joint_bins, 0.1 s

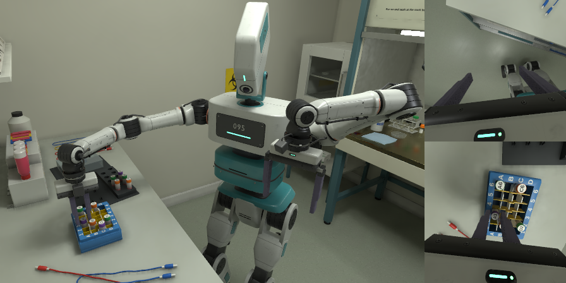R joints 80 39 -73 56 -102 94 -50, 593 -366 81, 0 0 -100, -90 43 0, 28. L joints -15 128 36 119 -50 85 -136, 342 278 280, 0 0 -100, 0 -100 0, 128. Torso joints 336. Base. Camera 1074 496 781, -76 -50 -41, -56 83 2

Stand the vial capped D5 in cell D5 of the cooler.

130 128 128 129 128 130 128 70 128 128 128 128 128 128 128 255 128 128 128 128
